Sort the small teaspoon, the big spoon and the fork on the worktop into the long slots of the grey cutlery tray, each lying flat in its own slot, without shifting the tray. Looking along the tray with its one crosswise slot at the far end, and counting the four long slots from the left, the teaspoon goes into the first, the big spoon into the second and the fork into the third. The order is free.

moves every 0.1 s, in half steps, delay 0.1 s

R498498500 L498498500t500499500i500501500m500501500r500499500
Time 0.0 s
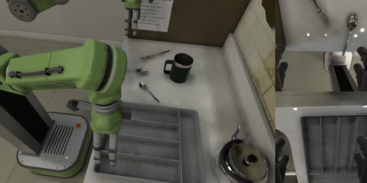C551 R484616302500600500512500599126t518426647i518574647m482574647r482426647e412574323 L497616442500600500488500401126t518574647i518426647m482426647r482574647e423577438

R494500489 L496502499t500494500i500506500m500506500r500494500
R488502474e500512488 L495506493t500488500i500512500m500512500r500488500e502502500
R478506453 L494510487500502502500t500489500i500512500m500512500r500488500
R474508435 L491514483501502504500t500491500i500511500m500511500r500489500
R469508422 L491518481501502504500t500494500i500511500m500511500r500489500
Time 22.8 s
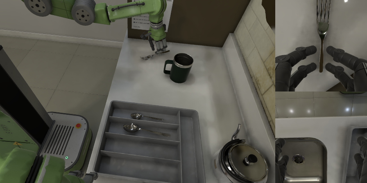C551 R468621259500600500512500599126t518426647i518574647m482574647r482426647e408578304 L531655445517598509453500588017t518517646i518484646m482483646r482517646e443599437

L496528501t500497499i500503499m500503499r500497499
L498518500t500500501i500499500m500499500r500501500
L498512500500498500500t500501500
L498504500i500498501
L496502501
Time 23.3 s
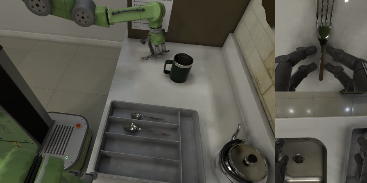C551 R468621259500600500512500599126t518426647i518574647m482574647r482426647e408578304 L531660444517598509453500588016t518516646i518484646m482484646r482516646e443600437

hold
hold
Lt500496500i500504500m500504500r500496500
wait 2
Lt500496500i500504500m500504500r500496500
Lt500496500i500504500m500504500r500496500
Lt500496500i500504500
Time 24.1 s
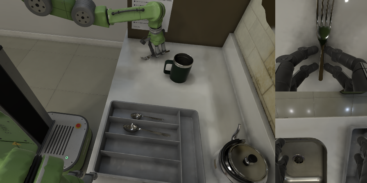C551 R468621259500600500512500599126t518426647i518574647m482574647r482426647e408578304 L531660445517598509453500588008t518512646i518488646m482488646r482512646e443600437

Lt500495500i500504500m500504500r500496500
Lt501500500i500499500m500504500r500496500
Li500499500m500504501r500496501
Lt500498499i500502499m500501500r500499500
Lt500495498i500506498m500503498r500497498
Lt500495499
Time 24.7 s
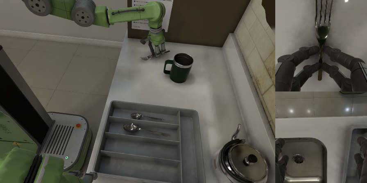C551 R468621259500600500512500599126t518426647i518574647m482574647r482426647e408578304 L531660445517598509453500588003t518510646i518490646m482493646r482507646e443600437

L498498500
L498492500
L498480500
L498466502
L496454503
L496448501e504488501
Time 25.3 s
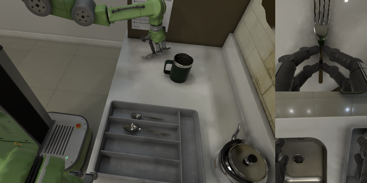C551 R468621259500600500512500599126t518426647i518574647m482574647r482426647e408578304 L531653445517598509453500588003t519509647i518490646m482493646r482507646e443598437

L496452501e506488501
L498460500e506484501
L498472500e506484501
L498486502e504490501
Le504496501
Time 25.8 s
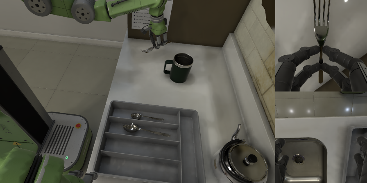C551 R468621259500600500512500599126t518426647i518574647m482574647r482426647e408578304 L531645444517598509453500588003t519509647i518490646m482493646r482507646e444596437

hold
hold
L480492503
L460484504
L444478507500502498500
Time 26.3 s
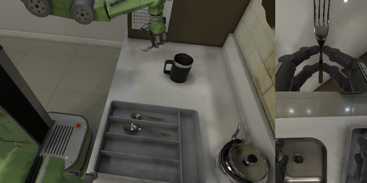C551 R468622259500600500512500599126t518426647i518574647m482574647r482426647e408578304 L527643445517598509453500588003t519509647i518490646m482493646r482507646e441599437

L432474507498506498500
L420472494497510496500
L419470474499510494500
L442478438499512496500
L467488408497514496500
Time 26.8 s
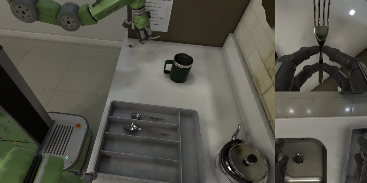C551 R468621259500600500512500599126t518426647i518574647m482574647r482426647e408578304 L509636439524597506460504592003t519509647i518490646m482493646r482507646e424607435

L485494393497514496500
L491498392499512494500
L493498394499512492500
L491498394497514492500
L491496394497514492500
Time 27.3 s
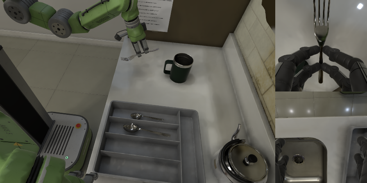C551 R468622259500600500512500599126t518426647i518574647m482574647r482426647e408578304 L507635409530595502472507596003t519509647i518490646m482493646r482507646e420608425

L492494396499512492500
L494496396499512492500
L493498394499512492500
L493496394499512492500
L494496396499514492500
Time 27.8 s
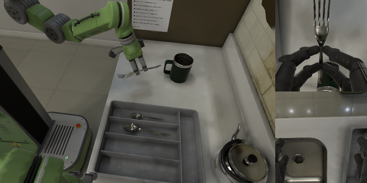C551 R468622259500600500512500599126t518426647i518574647m482574647r482426647e408578304 L506634380537593499484508598003t519509647i518490646m482493646r482507646e420607413

L492496396498514490500
L492496396500512490500
L492496396501512492500
L492496396498512490500
L494496396498512490500
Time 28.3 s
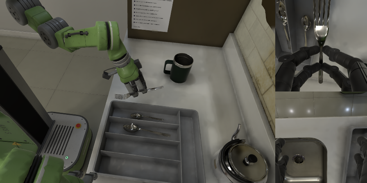C551 R468622259500600500512500599126t518426647i518574647m482574647r482426647e408578304 L505634350544590495496508600003t519509647i518490646m482493646r482507646e420603400

L494496396500512490500
L494496396500512490500
L492496396500512490500
L492500398500512490500
L493508404500512490500
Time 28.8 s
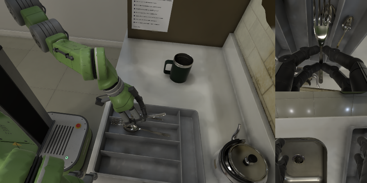C551 R468622259500600500512500599126t518426647i518574647m482574647r482426647e408578304 L504634321550586491507506600003t519509647i518490646m482493646r482507646e421594384

L494530424499510492500
L496552450499506494500
L497560478
L497552496498502498500
L499540506
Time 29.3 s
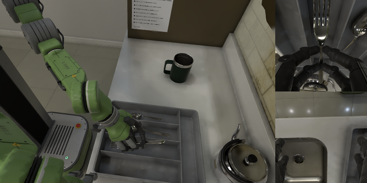C551 R468622259500600500512500599126t518426647i518574647m482574647r482426647e408578304 L503646308553584489512505599003t519509647i518490646m482493646r482507646e422590376

L499526506
L499510504
hold
hold
Lt500496498i500504499
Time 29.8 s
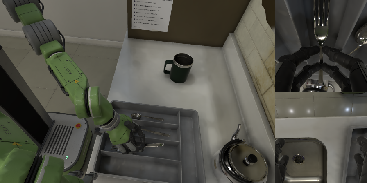C551 R468622259500600500512500599126t518426647i518574647m482574647r482426647e408578304 L503650308553584489512505599003t519509647i518490646m482493646r482507646e422591376

hold
L497498507
hold
hold
hold
Lt500499499i500503499m500501499r500499499
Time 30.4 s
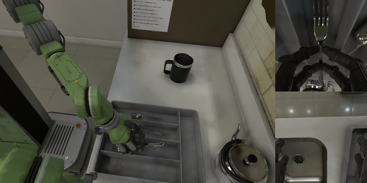C551 R468622259500600500512500599126t518426647i518574647m482574647r482426647e408578304 L503650308553584489512506599003t519508646i518489647m482493646r482507646e422592377

L499494504t500501500i500501500m500501500r500499500
L499492504i500499500m500499500r500501500
Re504498497 L497490505t500501500i500498500m500498500r500502500e502502498
L496486503t500502500i500497500m500497500r500503500
L496480503t500506500i500494500m500493500r500507500
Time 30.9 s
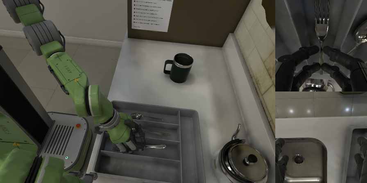C551 R468622259500600501512499599126t518426647i518574647m482574647r482426647e408577304 L503648309553584489512506599006t519510647i518488647m482492646r482509646e422592377

L496466503t500508500i500493500m500490501r500510501
L495454505t500507500
L486438514
L476428526
L466434538
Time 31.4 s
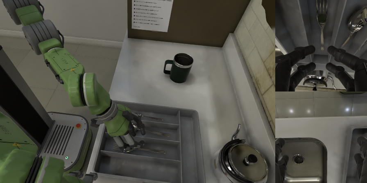C551 R468622259500600501512499599126t518426647i518574647m482574647r482426647e408577304 L501635311554584488513506599022t519519647i518481647m482482647r482518647e420593379

L458448543m500499500r500501500
L460466541
L471480531i500500499
L484492517
L493498507
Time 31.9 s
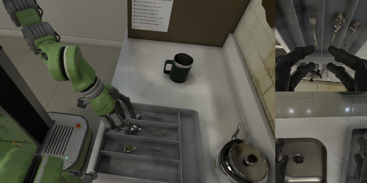C551 R468621259500600501512500599126t518426647i518574647m482574647r482426647e408577304 L492626319554584488513506599022t519519647i518481646m482481647r482519647e414598385

hold
hold
L498498502
hold
hold
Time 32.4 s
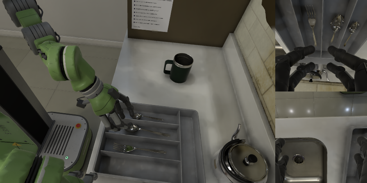C551 R468622259500600500512500599126t518426647i518574647m482574647r482426647e408577304 L492627319553584489512506599022t519519647i518481646m482481647r482519647e414598385

hold
hold
hold
hold
hold
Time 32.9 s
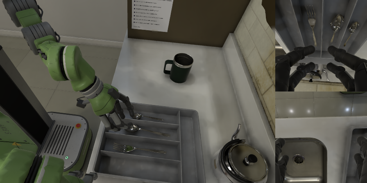C551 R468622259500600500512500599126t518426647i518574647m482574647r482426647e408577304 L492627319553584489512505599022t519519647i518481646m482481647r482519647e414598385

done
